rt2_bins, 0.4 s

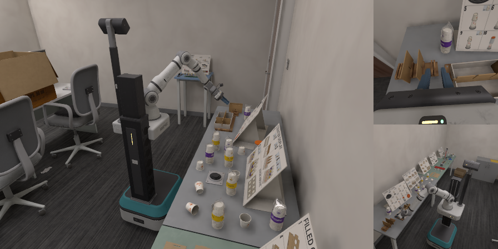R 552 -491 899, 6 -78 -62, -100 -7 1, 26. Base. Camera -1353 -864 1606, 84 33 -43, 37 -93 -1

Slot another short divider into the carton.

0 171 129 129 128 128 128 194 128 128 128
